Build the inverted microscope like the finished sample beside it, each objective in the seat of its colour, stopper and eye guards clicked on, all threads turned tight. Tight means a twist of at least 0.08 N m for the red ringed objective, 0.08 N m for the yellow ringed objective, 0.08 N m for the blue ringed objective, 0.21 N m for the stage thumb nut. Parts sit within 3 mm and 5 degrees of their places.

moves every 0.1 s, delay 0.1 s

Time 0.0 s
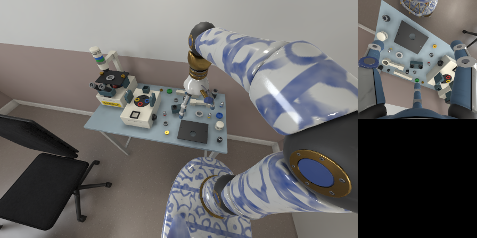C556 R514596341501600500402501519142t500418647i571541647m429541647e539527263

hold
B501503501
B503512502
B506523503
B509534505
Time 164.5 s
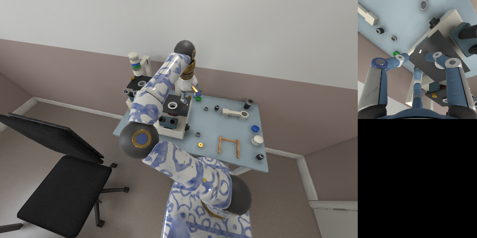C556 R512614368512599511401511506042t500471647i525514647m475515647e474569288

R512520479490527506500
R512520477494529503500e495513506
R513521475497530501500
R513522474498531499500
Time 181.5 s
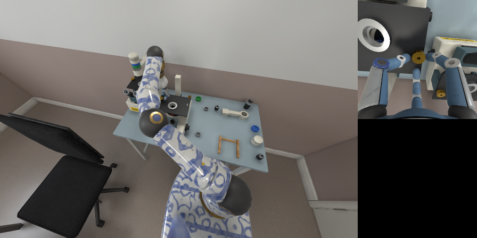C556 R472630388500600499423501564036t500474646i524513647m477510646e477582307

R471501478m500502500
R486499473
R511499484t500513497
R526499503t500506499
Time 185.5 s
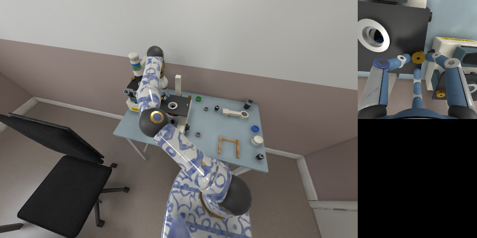C556 R472631388500600499423501564036t500475646i523513647m477513647e478581307

R471500478
R486499473t500505499e482498472
R509499482t500513497
R517499493
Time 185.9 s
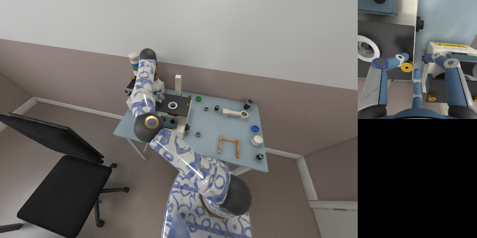C555 R467631382500600500422500563037t500472647i523513647m477513647e475581303

Rt500501500
hold
Rm500495499
R503499501t500499500m500494499
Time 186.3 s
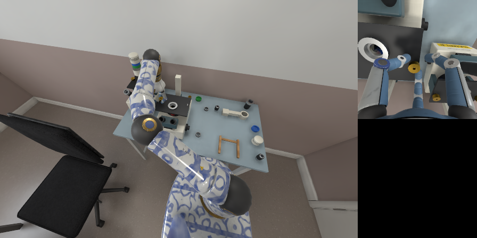C556 R469630381500600500423500563037t500475646i523513647m477517647e473580300

R510499509
R514500517m501494499
R505501522
R491502520m501501500
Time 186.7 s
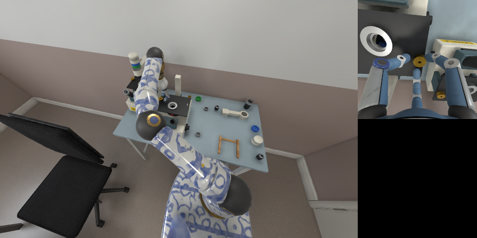C556 R473630386500600499423500563037t500474646i525513647m477511646e476581304

R477501499
R471500478
R486499472t500505499
R511499484t500513497m499501500
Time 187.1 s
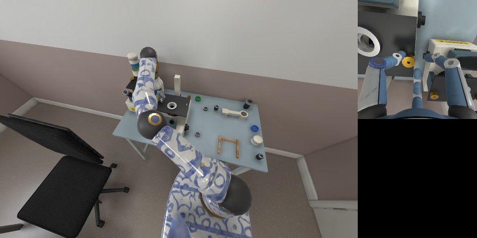C556 R465631384500600500422500563040t500466648i523513647m478512646e476582306

R525499503
R520499516500500500500t500501500
R505501522m500499500
R491501519
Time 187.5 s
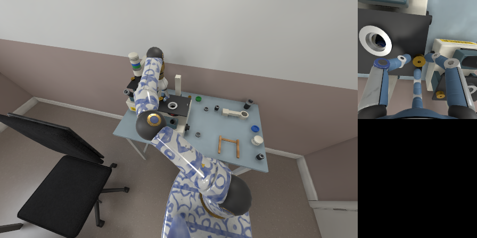C556 R473630386500600500423500563036t500475646i524513647m477513646e476580304

R477501499t500499500
R471500478
R486500472
R510499483t500513497
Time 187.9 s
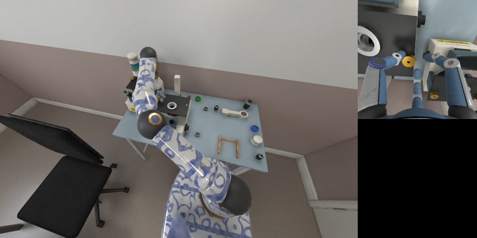C555 R466631383500600500422500563039t500470647i523513647m477513646e475581303

R526498502
R521499516t500501500
R505501522
R491502519
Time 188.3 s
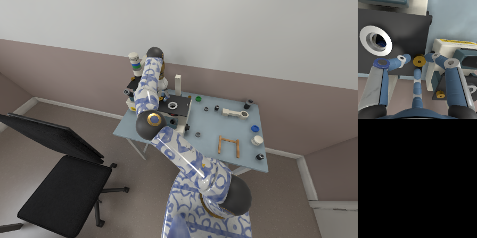C556 R473630386500600500423500563037t500475646i525513647m477513646e476580304

R477502499
R471500478
R486499472e481499473
R510499484t500513497e489496481
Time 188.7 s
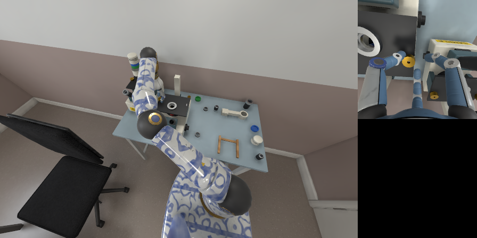C556 R465631384500600500422500563041t500467648i523513647m477513646e476581306

R525499503e502496499
R521499515t500501500
R506501522t500499500
R491501519
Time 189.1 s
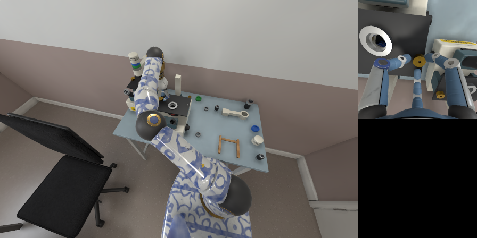C556 R473630386500600500423500563036t500475646i524513647m477513646e476580304

R477501499t500499500
R471500478
R486500472
R510500484t500513497
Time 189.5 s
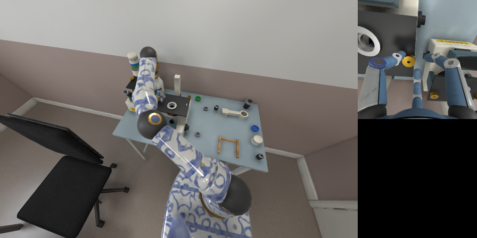C556 R465630384500600500422500563041t500466648i523513647m477513646e476582306

R525498503t500506499
R521499515t500501500
R506501522
R491502519
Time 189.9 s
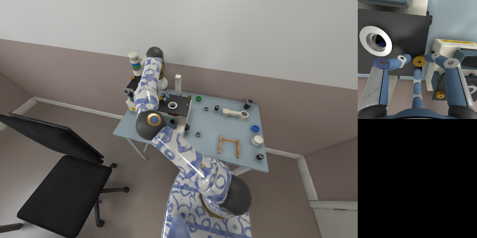C556 R473630386500600500423500563037t500475646i525513647m477513646e476580304

R477501499t500499500
R471500478
R486499473
R510499484t500513497
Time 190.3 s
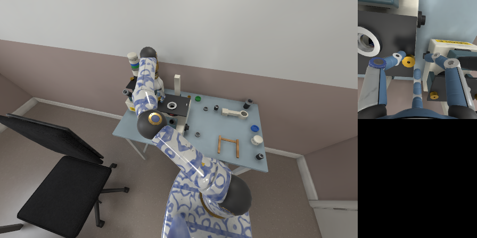C556 R465630384500600500422500563042t500466648i523513647m477513646e476581306

R525499502t500505499
R521499515t500501500
R506500522
R491502519t500499500
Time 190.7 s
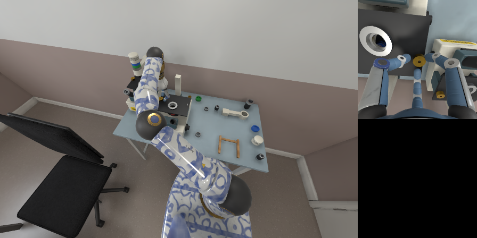C556 R473630386500600500423500563037t500475646i524514647m477513646e476579304

R477502499
R471500478
R485499472e482496472
R504498477t500511498e486495477
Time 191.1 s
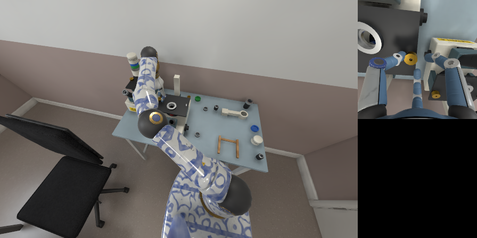C556 R466630383500600500422500563040t500469647i523513646m477513646e475581303

R515499492
R509499498t500502500
Rt500499500
R501500499m500495500
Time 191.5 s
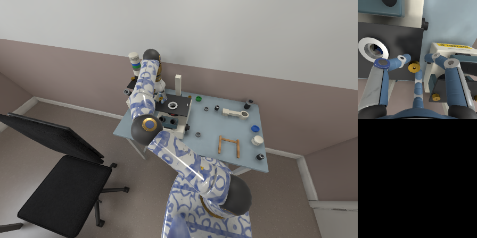C556 R470630381500600500422500563037t500475646i523513646m478517647e474580300

R502500501m500494500
R509500509
R515500518m500493499
R506501522m501497499
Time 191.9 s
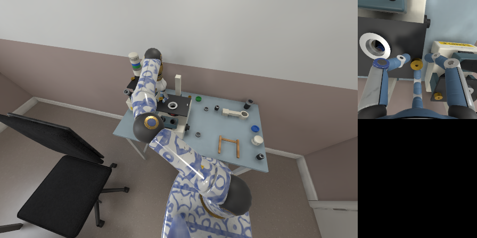C556 R472630384500600500423500563036t500474646i523513646m477512647e474580302

R491501519m500501500
R476501499m500502500
R471500478
R486499471t500504499m500501500
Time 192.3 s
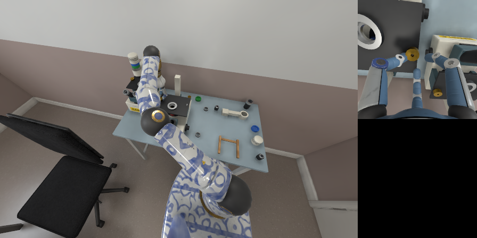C556 R468631387501600500423501563040t500467648i523513647m477512646e477582308

R505499479500499501500t500512498
R519500498500493500500
R514501507500486500500t500501500
R505501506500482500500
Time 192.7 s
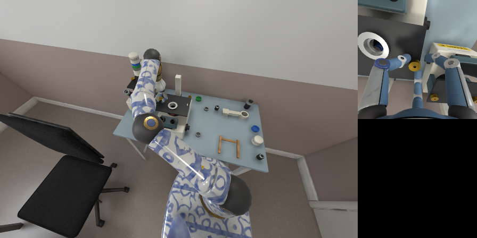C556 R471631382500600500417500556035t500476647i523513646m477514647e474579301

R501501502500483500500
R501500500500489500500t500499500
hold
hold
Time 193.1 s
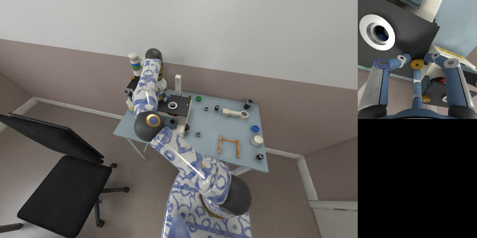C556 R472631383500600500408500538036t500474647i523513646m477513647e475579302

Rt500503500i498499500m502499500
Rt500505500i496497500m504498500
Rt500505500m504498500
Rt500505500i496498500m504498500
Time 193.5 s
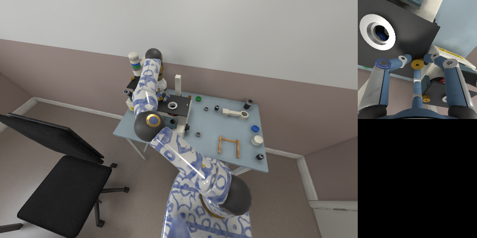C556 R471631383500600500408500539030t500478647i520512647m480512647e475579302

Rt500505500i496498500m504498500
Rt500501500i496498500m504498500
Rt500499500i499500500m502499500
Rt500508497i491495496m508495496
Rt500516493i483490491m516491491
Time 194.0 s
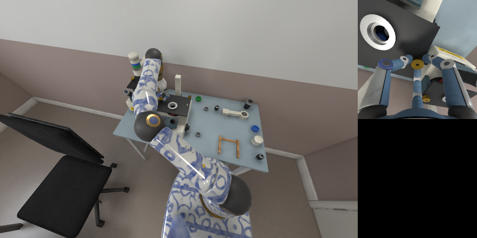C556 R471631383500600500408500539023t500480647i517510647m483510647e475579302

Rt500520490i477487486m522487486
R500500500500503500500
R500499501500521500500
R500499501500541500500
R500499500500549500500i477491486m520486487
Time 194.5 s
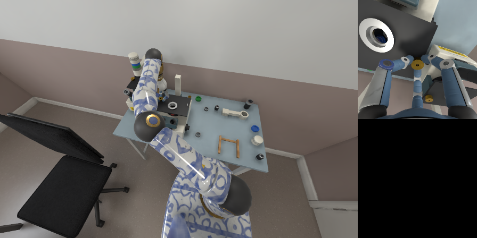C556 R471631383500600500414500551020t500482646i517507646m485510646e475579302

R499499500500547500500i474495486m517483487e497508501
R499499500500529500500i472498487m514479488
R499499500500510500500i471500486m510476488
Ri473502488m510473488
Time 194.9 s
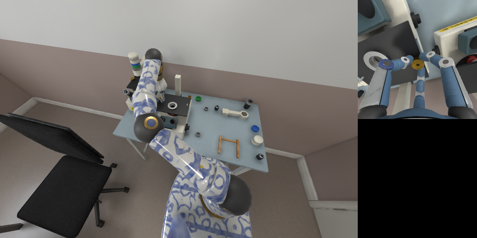C556 R471631383500600500459500591021t500482646i518502645m491516645e474582303

Ri476503488m512472486
R502499501500501501500
R502499501500506500500i477503489m511471486
R502499501500511500500i477503490m511470486
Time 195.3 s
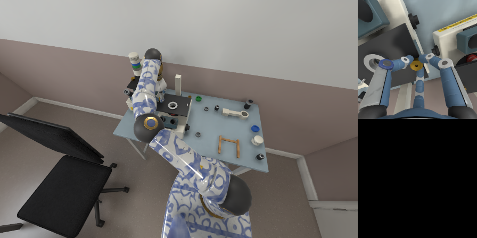C556 R471631383500600500460500592019t500482646i515503645m488515646e474582303

R503499501500508500500t501519490i478504490
hold
Rt501519490i478505490m511470485
hold
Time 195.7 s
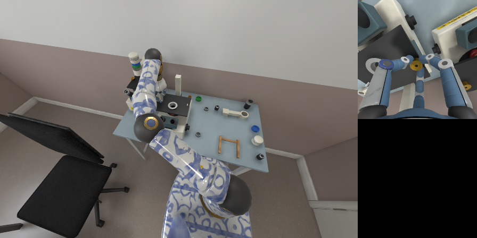C556 R471631383500600500469500595019t500482646i514504645m488516646e474582303

R503499501500500500500t501514493i484501493m511477489
R503499501500495500500t500505498i495501498m504494497
R503499500500491500500t500499500i501500500m499500500
R503500500500493500500t500499500m499501500
Rt500499500i500501500m498500500
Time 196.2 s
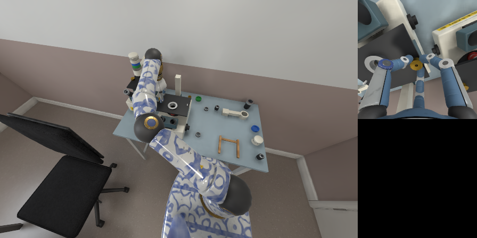C556 R471631383500600500463500593022t500481647i516505645m488517646e474582303

Rt500498500i501501500m497500500
R502500501t500495500i504504500m493501500
Rt500494499i505507500m492498500
Rt500496500i505508501m494497501
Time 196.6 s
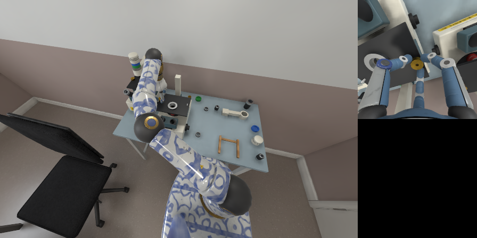C556 R471631383500600500461500592028t500477647i519506646m485517646e474582303

Rt500499500i503505501m496497501
Ri501502500m498498500
Ri499500500m498498500
hold
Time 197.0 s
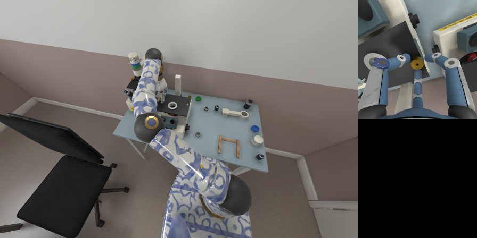C556 R471631383500600500461500592036t500474647i523513646m478513646e474582303

hold
R501493499
R502486497
R509481490
R516480481
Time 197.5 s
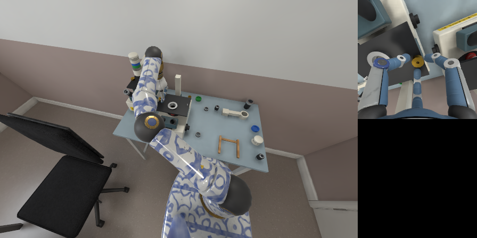C556 R472628383500600500461500592036t500474647i522513646m477513646e475580302

R525485471
R531491464
R534494460i501500500e490490466
R535495460
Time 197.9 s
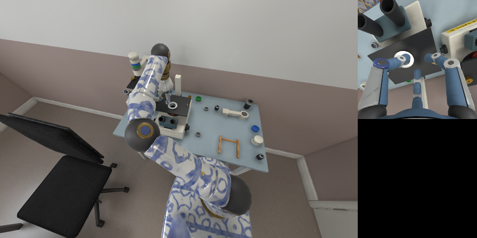C556 R484621369499600500461499592036t500474647i522513646m477513646e471573287

R535495460
R535494460
R535494460
R535494460
